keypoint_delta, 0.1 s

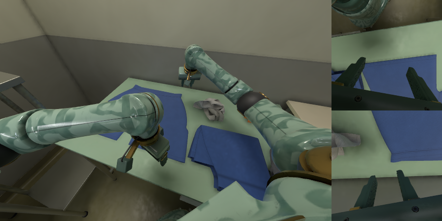R 125 354 576, 3 91 42, -100 1 5, 40. L -43 367 163, 4 100 5, -77 0 64, 82. Base. Head -25 45. Camera 1308, 0 71 71, 100 0 0

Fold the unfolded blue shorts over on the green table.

R490523525505498503496498505 L536519508515499509507500514 B500500500
